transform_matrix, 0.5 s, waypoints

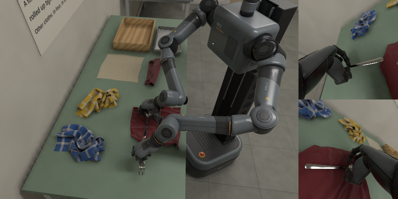R 563 42 33, 0 0 -100, 52 -85 0, 7, tips 17 30 107, 25 63 109, 6 44 74, -13 40 66. L 684 262 58, 1 0 -100, -100 9 -1, 0, tips 17 -36 107, 24 -52 109, 6 -44 66, -13 -42 59. Base. Camera 857 720 963, -28 -62 -73, -92 40 1
right matrix: 0.852 0.523 0.000 0.563 0.523 -0.852 0.001 0.042 0.001 -0.001 -1.000 0.033; gripper: 0.007; thumb: 0.017 0.030 0.107; index: 0.025 0.063 0.109; middle: 0.006 0.044 0.074; ring: -0.013 0.040 0.066
left matrix: -0.095 -0.995 0.006 0.684 -0.995 0.095 -0.003 0.262 0.002 -0.007 -1.000 0.058; gripper: 0.000; thumb: 0.017 -0.036 0.107; index: 0.024 -0.052 0.109; middle: 0.006 -0.044 0.066; ring: -0.013 -0.042 0.059
base: 0.000 0.000 0.000

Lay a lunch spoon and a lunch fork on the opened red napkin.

right matrix: 0.679 0.734 0.005 0.539 0.734 -0.679 0.004 -0.091 0.006 0.000 -1.000 0.080; index: 0.026 0.063 0.109; middle: 0.006 0.044 0.075; ring: -0.013 0.041 0.066
left matrix: -0.095 -0.995 0.007 0.624 -0.995 0.095 -0.002 0.166 0.002 -0.007 -1.000 0.060; thumb: 0.019 -0.040 0.105; index: 0.025 -0.050 0.107
